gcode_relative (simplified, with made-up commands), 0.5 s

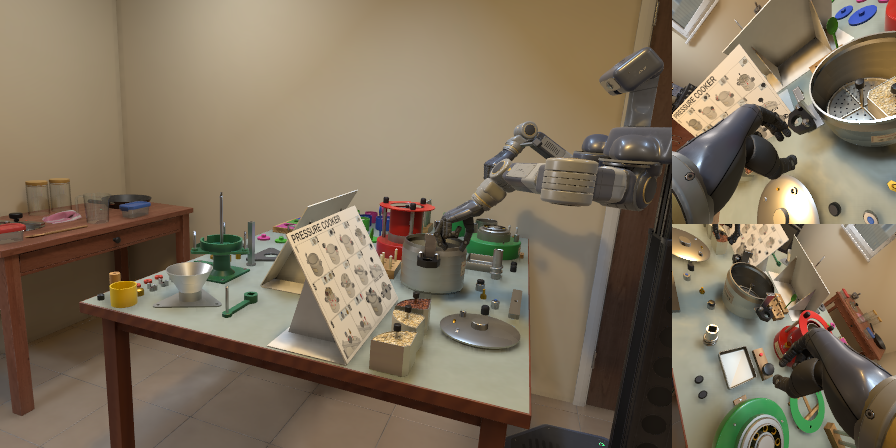R 369 -340 292, 0 0 -100, 79 61 0, 6, tips 15 32 125, 16 61 125, 6 44 74, -10 40 66, -22 39 59. L 461 178 178, 2 0 -100, -100 -7 -2, 30, tips 15 -24 124, 24 -69 125, 7 -70 126, -10 -40 66, -22 -39 60. Base. Camera 368 1457 493, 32 -92 -21, -94 -33 4

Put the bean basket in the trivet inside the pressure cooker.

T1 G91 G1 X0.1 Y0.3 Z0.1 A0.0 B0.0 C0.0 S5.8
T2 G91 G1 X28.7 Y104.3 Z-17.1 A-0.3 B0.4 C19.8 S30.3
